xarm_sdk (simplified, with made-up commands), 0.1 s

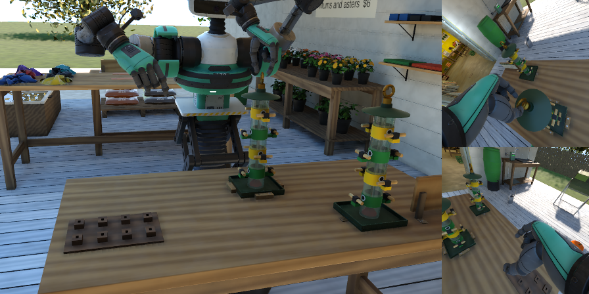R 560 -298 364, -20 38 -90, 88 48 1, 45, tips 15 6 125, 15 88 126, 7 43 74, -10 40 66, -21 39 59. L 443 46 401, 1 -1 -100, -68 -74 0, 12, tips 15 -28 125, 15 -65 125, 6 -44 74, -10 -40 66, -21 -39 59. Base. Camera 1602 -411 546, -92 26 -31, 26 96 3
right.set_servo_cartesian([559.8, -298.4, 363.7, 179.5, -25.3, 118.9])
right.set_gripper_position(398)
right.move_thumb(15.0, 5.6, 124.5)
right.move_index(15.2, 88.1, 125.8)
right.move_middle(6.5, 43.0, 73.8)
right.move_ring(-10.2, 40.3, 66.0)
right.move_little(-21.5, 38.8, 59.3)
left.set_servo_cartesian([443.0, 46.1, 401.3, 179.8, -0.7, -42.7])
left.set_gripper_position(103)
left.move_thumb(15.0, -27.8, 124.6)
left.move_index(15.3, -65.3, 125.2)
left.move_middle(6.4, -43.7, 74.1)
left.move_ring(-9.8, -40.4, 65.9)
left.move_little(-21.3, -39.2, 59.3)
base.move(0.0, 0.0, 0.0)

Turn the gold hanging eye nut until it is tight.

right.set_servo_cartesian([560.2, -298.2, 363.3, 179.5, -25.3, 118.9])
right.set_gripper_position(399)
right.move_thumb(15.0, 5.7, 124.5)
right.move_index(15.2, 88.3, 125.8)
right.move_middle(6.6, 43.0, 73.9)
right.move_ring(-10.3, 40.6, 65.6)
right.move_little(-21.2, 39.5, 58.5)
left.set_servo_cartesian([442.6, 46.6, 400.1, 180.1, -0.2, -38.6])
left.set_gripper_position(109)
left.move_thumb(14.9, -27.3, 124.9)
left.move_index(15.3, -66.0, 125.4)
left.move_middle(6.3, -43.6, 74.1)
left.move_ring(-9.9, -40.4, 66.0)
left.move_little(-21.1, -39.2, 59.3)
base.move(0.0, 0.1, 0.0)
